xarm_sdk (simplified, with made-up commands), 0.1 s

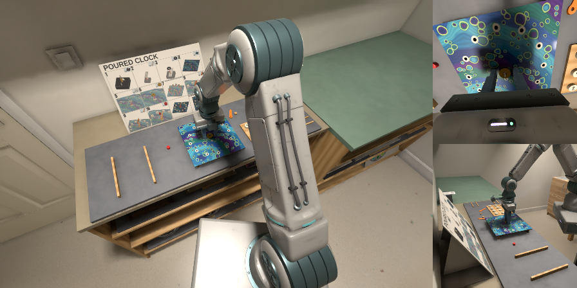R 513 220 61, 0 -1 -100, 39 -92 1, 36. Base. Camera -3 156 697, 59 4 -80, 7 -100 0
arm.set_servo_cartesian([512.9, 220.1, 61.2, 179.4, 0.0, 23.2])
arm.set_gripper_position(279)
base.move(0.0, 0.0, 0.0)

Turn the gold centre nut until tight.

arm.set_servo_cartesian([513.0, 220.1, 61.0, 180.1, 0.1, 52.2])
